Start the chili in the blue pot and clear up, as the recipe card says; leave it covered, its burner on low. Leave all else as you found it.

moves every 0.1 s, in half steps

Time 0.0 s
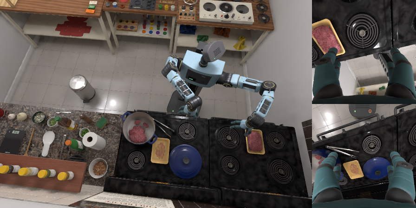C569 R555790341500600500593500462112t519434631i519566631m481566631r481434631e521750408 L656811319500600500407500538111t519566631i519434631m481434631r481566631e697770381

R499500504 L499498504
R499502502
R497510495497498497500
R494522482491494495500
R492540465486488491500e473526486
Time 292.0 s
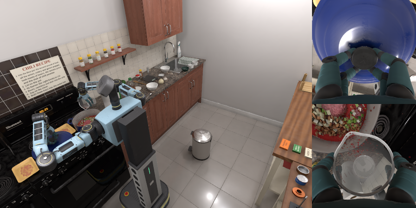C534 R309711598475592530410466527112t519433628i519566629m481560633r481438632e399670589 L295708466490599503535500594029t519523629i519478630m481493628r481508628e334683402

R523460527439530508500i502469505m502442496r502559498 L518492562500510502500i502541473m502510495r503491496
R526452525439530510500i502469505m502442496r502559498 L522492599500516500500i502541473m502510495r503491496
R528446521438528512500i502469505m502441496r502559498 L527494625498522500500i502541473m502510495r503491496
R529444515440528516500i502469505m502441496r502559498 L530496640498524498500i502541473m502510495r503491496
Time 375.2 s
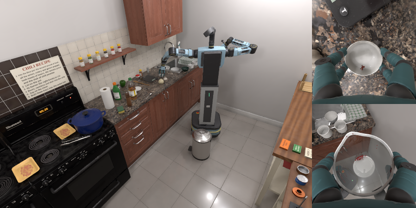C534 R712707870467575557587501550112t519433628i519567629m481560633r481438632e782684785 L494764831476597492466500594066t519541630i519458631m481458631r481540631e534667779

Ri501470505m502441496r502561497
Ri501470505m502441496r502561497
Ri501470505m502441496r502561497
Ri501470505m502441496r502561497
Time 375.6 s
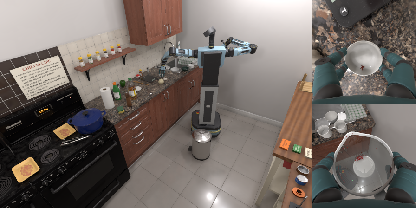C534 R712707870467575557587501550112t519433628i519567629m481560633r481438632e782684785 L494764831476597492466500594066t519541630i519458631m481458631r481540631e534667779

Ri501470505m502441496r502561497
Ri501470505m502441496r502561497
Ri501470505m502441496r502561497
Ri501470505m502441496r502561497
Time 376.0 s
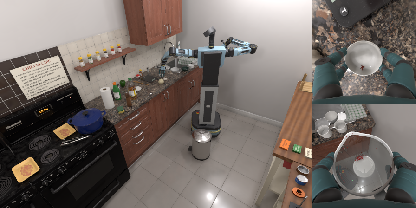C534 R712707870467575557587501550112t519433628i519567629m481560633r481438632e782684785 L494764831476597492466500594066t519541630i519458631m481458631r481540631e534667779

Ri501470505m502441496r502561497
Ri501470505m502441496r502561497
Ri501470505m502441496r502561497
Ri501470505m502441496r502561497
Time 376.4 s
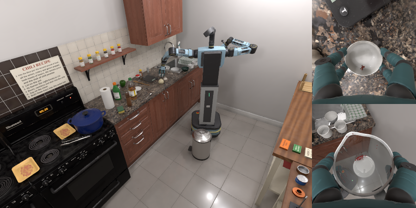C534 R712707870467575557587501550112t519433628i519567629m481560633r481438632e782684785 L494764831476597492466500594066t519541630i519458631m481458631r481540631e534667779

Ri501470505m502441496r502561497 L496496498
Ri501470505m502441496r502561497 L494482497498498502500
Ri501470505m502441496r502561497 L496456498
Ri501470505m502441496r502561497 L506430501500502502500
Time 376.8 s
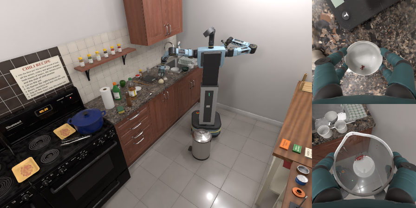C534 R712707870467575557587501550112t519433628i519567629m481560633r481438632e782684785 L493760831476597491466500594066t519541630i519458631m481458631r481540631e535666779

Ri501470505m502441496r502561497 L537416516500516502500
Ri501470505m502441496r502561497 L573418532500532500500e523472468
Ri501470505m502441496r502561497 L599430550500546500500e518478478
Ri501470505m502441496r502561497 L610442563500552500500e509488489
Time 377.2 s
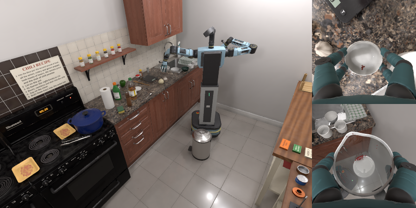C534 R712707869467575557587501550112t519433628i519567629m481560633r481438632e782684785 L505746837474596496484500599066t519541630i519458631m481459631r481540631e539661774

Ri501470505m502441496r502561497 L609460579500556500500e495498512
Ri501470505m502441496r502561497 L603474593500558498500e483510532
Ri501470505m502441496r502561497 L598488604500560498500e470524555
Ri501470505m502441496r502561497 L593496612500560498500
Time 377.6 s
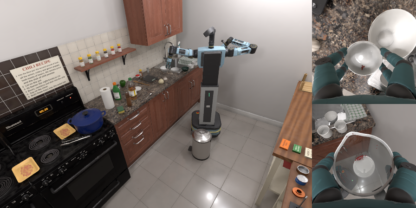C534 R712707869467575557587501550112t519433628i519567629m481560633r481438632e782684785 L522742853474596504518501598066t519541630i519458631m481459631r481540631e537661778

Ri501470505m502441496r502561497 L591502618500560498500
Ri501470505m502441496r502561497 L591504618500560498500
Ri501470505m502441496r502561497 L591506616500560498500
Ri501470505m502441496r502561497 L591510616502558498500
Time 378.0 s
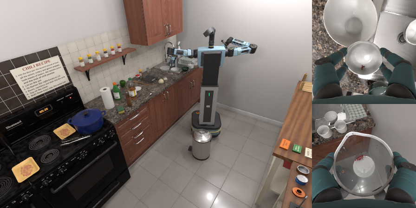C534 R712707870467575557587501550112t519433628i519567629m481560633r481438632e782684785 L536743871477597511547501588066t519541630i519458631m481459631r481540631e531669794

Ri501470505m502441496r502561497 L591516614502556498500
Ri501470505m502441496r502561497 L589522612502554500500
Ri501470505m502441496r502561497 L589530612502552500500
Ri501470505m502441496r502561497 L591536610504550500500
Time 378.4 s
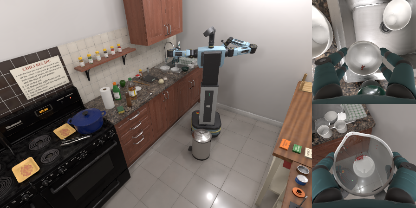C534 R712707870467575557587501550112t519433628i519567629m481560633r481438632e782684785 L553747894482597518575501566066t519541630i519458631m481459631r481540631e530682812

Ri501470505m502441496r502561497 L590546604504546498500
Ri501470505m502441496r502561497 L585552597502542498500
Ri501470505m502441496r502561497 L576562586502536500500
Ri501470505m502441496r502561497 L565570573502532500500
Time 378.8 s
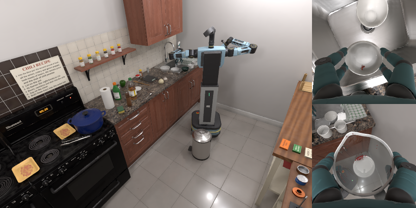C534 R712707870467575557587501550112t519433628i519567629m481560633r481438632e782684784 L567757910488597522589501546066t519541630i519458631m481459631r481540631e536697829

Ri501470505m502441496r502561497 L551582555502526500500e543550555
Ri501470505m502441496r502561497 L538592542502520500500e538542542
Ri501470505m502441496r502561497 L523602527504512500500
Ri501470505m502441496r502561497 L513610513504508500500
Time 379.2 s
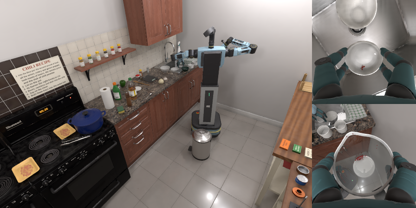C534 R712707870467575557587501550112t519433628i519567629m481560633r481438632e782684784 L573773918491597524593500536066t519541630i519458631m481459631r481540631e543705837

Ri501470505m502441496r502561497 L506616503
Ri501470505m502441496r502561497 L502618498
Ri501470505m502441496r502561497 L500620496
Ri501470505m502441496r502561497 L498618496
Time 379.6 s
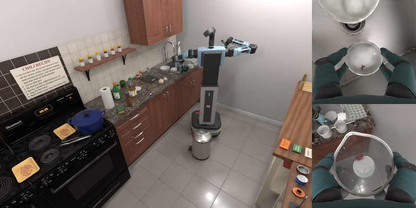C534 R712707870467575557587501550112t519433628i519567629m481560633r481438632e782684784 L574793918491597524594500534066t519541630i519458631m481459631r481540631e548712839

Ri501470505m502441496r502561497 L498604496
Ri501470505m502441496r502561497 L498582496
Ri501470505m502441496r502561497 L500556496i501544487m501543488r501458488
Ri501470505m502441496r502561497 L498534498t499476496i501538490m501537491r501464491
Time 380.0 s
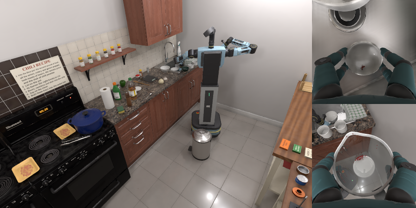C534 R712707870467575557587501550112t519433628i519567629m481560633r481438632e782684784 L574806918491597525594500534066t519541630i519458631m481458631r481540631e553719840

Ri501470505m502441496r502561497 L498516498t500490500i501517499m501516499r501484499
Ri501470505m502441496r502561497 Lt500501500i500499500m500499500r500501500
Ri501470505m502441496r502561497 Lt500503500i500497500m500497500r500503500
Ri501470505m502441496r502561497 Lt500504500i500496500m500496500r500504500
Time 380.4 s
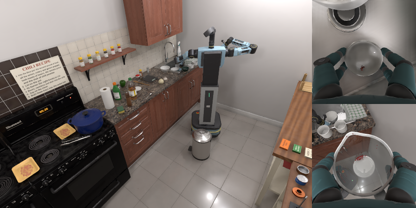C534 R712707870467575557587501550112t519433628i519567629m481560633r481438632e782684785 L574807918491597525594500534073t520544630i519455631m481455631r481544631e554720841

Ri501470505m502441496r502561497 Lt500512500i500489500m500489500r500512500
Ri501470505m502441496r502561497 Lt499512500i500488500m500489500r500513500
Ri501470505m502441496r502561497 L500498496t499508500i500493500m500493500r500509500
Ri501470505m502441496r502561497 Lt499501500i500499500m500498500r500503500
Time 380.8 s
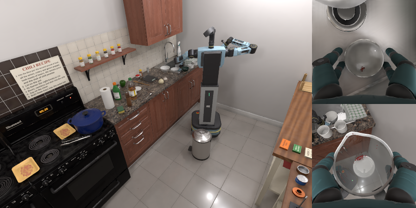C534 R712707869467575557587501550112t519433628i519567629m481560633r481438632e782684784 L574808918491596525594500534094t519555631i519445631m481445631r481555631e554720841

Ri501470505m502441496r502561497 Lm500501500r500499500
Ri501470505m502441496r502561497
Ri501470505m502441496r502561497
Ri501470505m502441496r502561497
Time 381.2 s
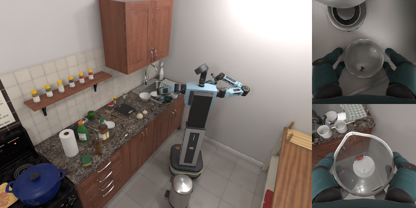C535 R685768772461575553582501558112t519433628i519567629m481560633r481438632e762745694 L542869807489596524590500543092t518554631i519446631m481446631r481554631e530781728

Ri501470505m502441496r502561497
Ri501470505m502441496r502561497
Ri501470505m502441496r502561497
Ri501470505m502441496r502561497
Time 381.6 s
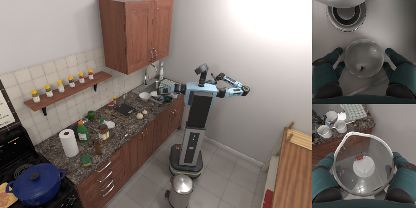C535 R685768772461575553582501558112t519433628i519567629m481560633r481438632e762745693 L542869807489596524590500543092t518554631i519446631m481446631r481554631e530781728

Ri501470505m502441496r502561497
Ri501470505m502441496r502561497
Ri501470505m502441496r502561497
Ri501470505m502441496r502561497 L500494498
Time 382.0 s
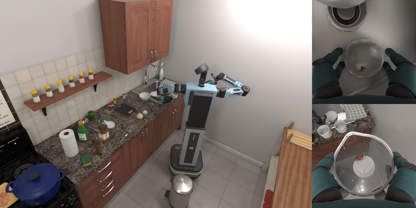C535 R685768772461575553582501558112t519433628i519567629m481560633r481438632e762745693 L542869807489596524590500543092t518554631i519446631m481446631r481554631e530781728

Ri501470505m502441496r502561497 L500480498
Ri501470505m502441496r502561497 L500460498498500500500
Ri501470505m502441496r502561497 L500426500
Ri501470505m502441496r502561497 L502396500
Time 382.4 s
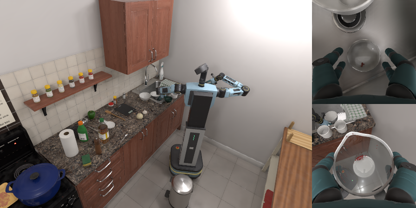C535 R685768772461575553582501558112t519433628i519567629m481560633r481438632e762745693 L542861807489597523590500543092t518554631i519446631m481446631r481554631e528778727

Ri501470505m502441496r502561497 L500370500
Ri501470505m502441496r502561497 L500358498
Rt498519505i501470505m502441496r502561497 L500352498
Ri501470505m502441496r502561497 L504352499t500506500i500494500m500494500r500506500
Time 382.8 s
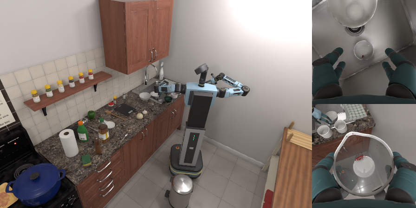C535 R685768772461575553582501558112t519433628i519567629m481560633r481438632e762745693 L542837807489597524590500543092t518554631i519446631m481446631r481554631e522769725

Ri501470505m502441496r502561497 L515360499500496500500
Ri501470505m502441496r502561497 L533372500500490500500
Ri501470505m502441496r502561497 L569400501502478502500
Ri501470505m502441496r502561497 L605426506504466503500r500501500
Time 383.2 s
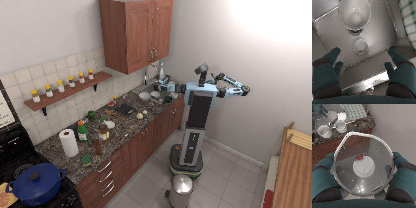C535 R684768772462575553582501558112t519433628i519567629m481560633r481438632e762745694 L549817807486596523587500550104t518560631i519440631m481440631r481560631e520764726

Ri501470505m502441496r502561497 L633450510505454505500
Ri501470505m502441496r502561497 L644462514505446505500
Ri501470505m502441496r502561497 L646468513507444507500
Ri501470505m502441496r502561497 L647468511507450505500
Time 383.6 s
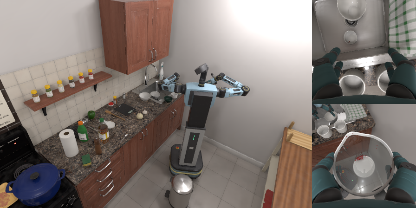C535 R685768772462575553582501558112t519433628i519567629m481560633r481438632e762745694 L573810810476595521567501574104t518560631i519440631m481440631r481560631e534768740

Ri501470505m502441496r502561497 L647468507505464505500e613490579
Ri501470505m502441496r502561497 L642470504504478503500e603470567
Ri501470505m502441496r502561497 L618474501e584462551
Ri501470505m502441496r502561497 L586482497e564472535
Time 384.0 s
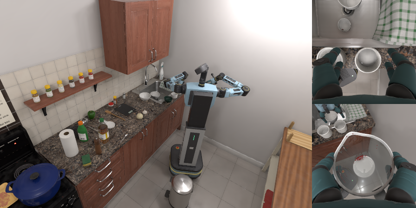C535 R685768772461575553582501558112t519433628i519567629m481560633r481438632e762745693 L597806811471594519557501582104t518560631i519440631m481440631r481560631e552764752

Ri501470505m502441496r502561497 L547490497
Ri501470505m502441496r502561497
Ri501470505m502441496r502561497
Ri501470505m502441496r502561497
